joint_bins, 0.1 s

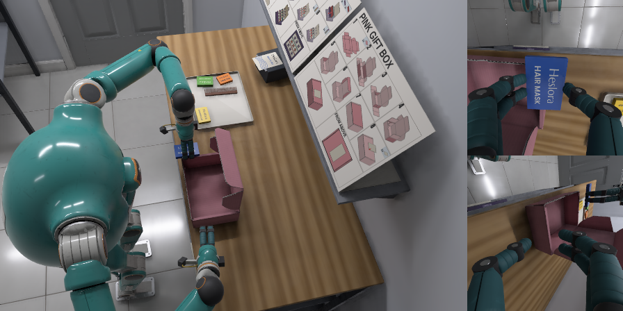R joints 14 74 8 127 116 -66 -47, 357 -215 964, 11 77 -62, 10 61 78, 39, tips 0 -29 145, 12 27 147, -12 28 146. L joints 76 62 -46 132 91 -96 -6, 350 133 939, -1 -13 -99, 2 99 -13, 50, tips 0 34 145, 12 -33 147, -12 -33 147. Torso joints 446. Base. Camera 282 -591 2120, 16 49 -86, 97 -22 7

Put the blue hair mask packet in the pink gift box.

128 128 128 128 128 128 128 79 128 128 128 128 128 128 128 128 128 135 114 122 124 123 126 139 72 128 128 128 128 128 128 128 128 128 128 128 128 128
